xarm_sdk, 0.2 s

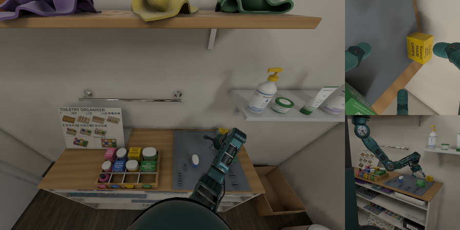R 599 -234 103, 67 -18 -72, 46 -66 60, 96, tips 0 -57 152, 48 28 153, -49 28 152. Base. Head 8 44. Camera 112 11 765, 71 10 -69, 14 -99 0
arm.set_servo_cartesian([598.9, -233.7, 102.8, 140.4, -21.1, 51.7])
arm.set_gripper_position(552)
arm.move_thumb(0.0, -56.7, 152.3)
arm.move_index(48.3, 27.9, 152.5)
arm.move_middle(-48.8, 28.2, 152.5)
base.move(0.0, 0.0, 0.0)
head.move(8.0, 43.9)

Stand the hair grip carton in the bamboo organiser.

arm.set_servo_cartesian([612.9, -234.0, 95.5, 137.0, -3.5, 70.0])
arm.set_gripper_position(556)
arm.move_thumb(0.0, -57.1, 152.3)
arm.move_index(48.7, 28.4, 152.5)
arm.move_middle(-49.6, 28.1, 152.4)
